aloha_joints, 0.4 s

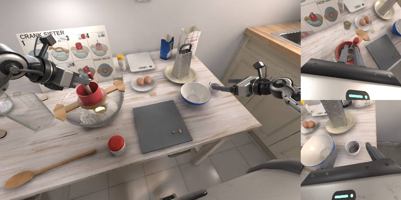R joints -19 60 15 85 -76 36 -53, 459 -506 92, 80 24 -56, 29 -96 0, 88. L joints 51 42 -46 110 -119 72 9, 519 121 214, 48 -44 -76, -67 -74 0, 18. Torso joints 471. Base. Head -16 50. Camera 114 -21 519, 62 -17 -76, -27 -96 0
[0.892, 0.741, -0.805, 1.912, -2.081, 1.253, 0.158, 0.16, -0.339, 1.046, 0.257, 1.487, -1.321, 0.632, -0.925, 0.80, 0.471, 0.000, 0.000, 0.000, -0.274, 0.870]

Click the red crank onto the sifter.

[0.868, 0.738, -0.816, 1.895, -2.096, 1.228, 0.146, 0.00, -0.331, 1.048, 0.248, 1.484, -1.323, 0.632, -0.921, 0.80, 0.470, 0.000, 0.000, 0.000, -0.273, 0.870]
